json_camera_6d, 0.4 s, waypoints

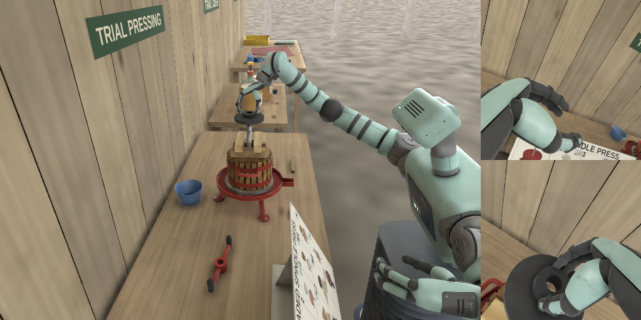R 31 -178 1171, -1 98 18, -99 -3 10, 40, tips 11 11 105, 20 63 105, 4 64 105. L 241 162 493, -23 -17 96, 97 -13 21, 34, tips 13 -15 105, 20 -62 105, 6 -63 105. Base. Camera 816, -2 -87 -48
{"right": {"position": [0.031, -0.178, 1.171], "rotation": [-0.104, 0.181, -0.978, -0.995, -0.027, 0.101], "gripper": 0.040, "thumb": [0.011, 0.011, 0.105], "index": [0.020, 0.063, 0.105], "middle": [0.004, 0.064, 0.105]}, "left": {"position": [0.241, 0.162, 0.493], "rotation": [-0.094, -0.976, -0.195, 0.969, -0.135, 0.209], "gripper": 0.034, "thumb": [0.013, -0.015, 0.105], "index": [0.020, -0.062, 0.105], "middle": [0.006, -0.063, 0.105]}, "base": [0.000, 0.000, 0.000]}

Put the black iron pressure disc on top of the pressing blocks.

{"right": {"position": [0.032, -0.172, 1.174], "rotation": [-0.104, 0.181, -0.978, -0.995, -0.024, 0.101], "gripper": 0.025, "thumb": [0.016, 0.045, 0.094], "index": [0.018, 0.046, 0.101], "middle": [0.004, 0.047, 0.099]}, "left": {"position": [0.242, 0.162, 0.492], "rotation": [-0.093, -0.976, -0.196, 0.968, -0.135, 0.210], "gripper": 0.034, "thumb": [0.013, -0.015, 0.105], "index": [0.020, -0.063, 0.106], "middle": [0.006, -0.062, 0.105]}, "base": [0.000, 0.001, 0.001]}
